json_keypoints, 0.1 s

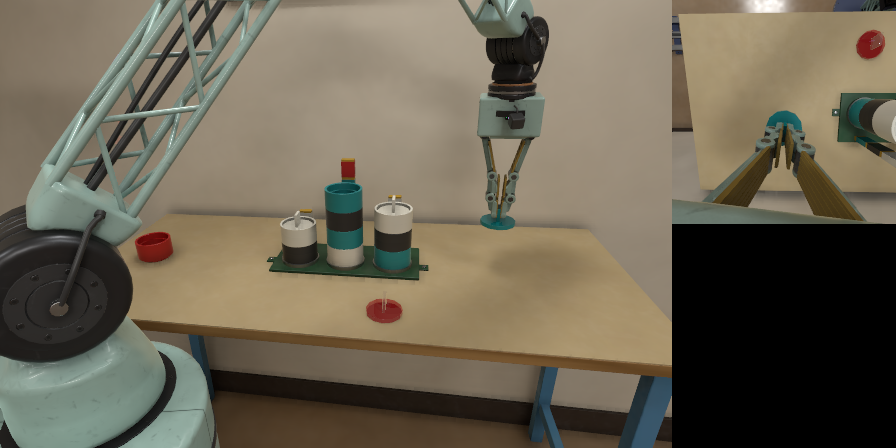R 472 -696 940, 1 -2 -100, 36 93 -2, 5. Base. Camera -392 -301 1289, 92 -3 -39, -5 -100 -3
{"arm": {"points": [470.9, -694.0, 1060.2, 467.1, -708.1, 940.4, 475.9, -684.8, 940.0]}, "base": [0.0, 0.0, 0.000]}

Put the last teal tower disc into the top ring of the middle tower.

{"arm": {"points": [481.0, -647.2, 1080.2, 477.8, -656.8, 960.2, 484.4, -637.9, 960.2]}}
